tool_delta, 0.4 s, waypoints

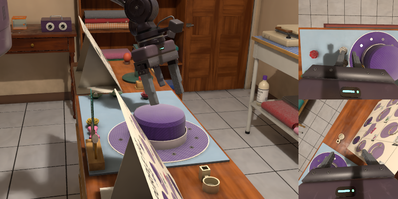R 47 304 828, 30 92 -24, -63 0 -77, 89. L 49 407 1240, 34 94 4, 14 -1 -99, 23. Base. Camera 546, 1 36 93, 100 -2 0

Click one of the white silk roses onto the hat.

R500500500500500500500 L477476568503476491535 B500500500
